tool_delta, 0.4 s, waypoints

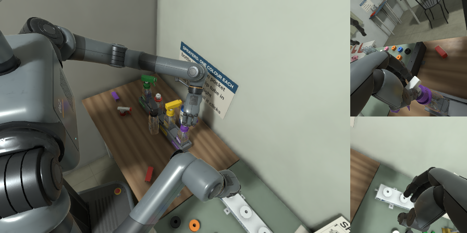R 195 619 223, -1 100 0, 93 0 36, 33, tips 17 22 123, 26 72 124, 6 71 124, -15 71 121. L 116 687 556, 1 100 0, 12 0 99, 11, tips 20 -35 122, 25 -65 124, 6 -61 123, -14 -58 120. Base. Camera 907, 7 77 64, 100 -9 0

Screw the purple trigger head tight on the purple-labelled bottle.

R500499500t500500500i500500500m500500500r500500500 L501500500500501531489t500471486i498523491m500505497r500503499 B500500500
